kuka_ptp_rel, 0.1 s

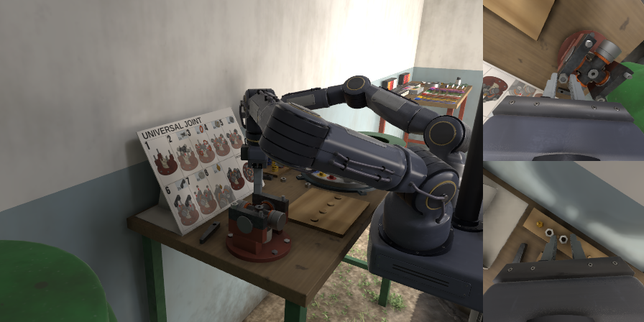R joints 12 70 29 44 -36 50 -30, 749 -159 895, 37 29 -88, 62 -79 0, 26. L joints 52 51 82 105 -67 89 -104, 438 238 982, 0 0 -100, -48 87 0, 24. Torso joints 532. Base. Camera -43 1002 1375, 54 -77 -34, -82 -58 1

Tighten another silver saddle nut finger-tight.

L: PTP_REL {A1 -0.53, A2 -1.11, A3 -1.30, A4 -0.12, A5 0.85, A6 -0.89, A7 11.94}
